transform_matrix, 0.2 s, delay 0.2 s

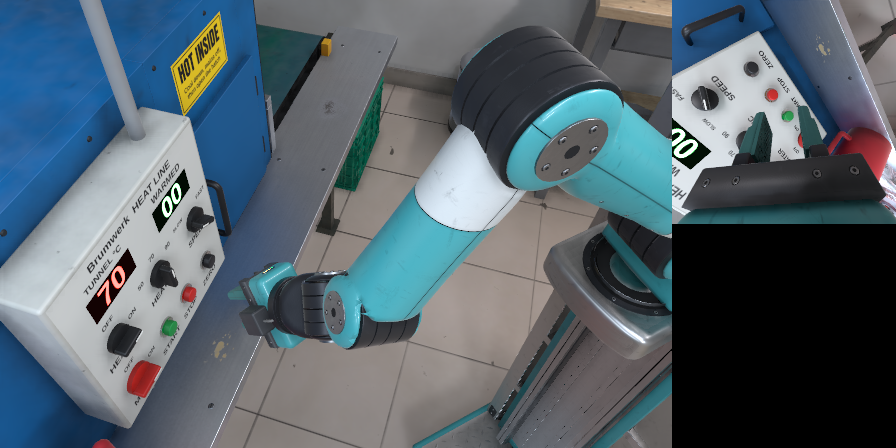R 686 -317 1102, 34 -65 -67, -9 69 -72, 35. Camera 768 86 1745, -30 -57 -77, -89 46 1
matrix: -0.935 -0.089 0.343 0.686 -0.306 0.692 -0.653 -0.317 -0.179 -0.716 -0.675 1.102; gripper: 0.035

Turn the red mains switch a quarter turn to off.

matrix: -0.771 -0.230 0.594 0.776 -0.635 0.351 -0.688 -0.258 -0.050 -0.908 -0.417 1.065
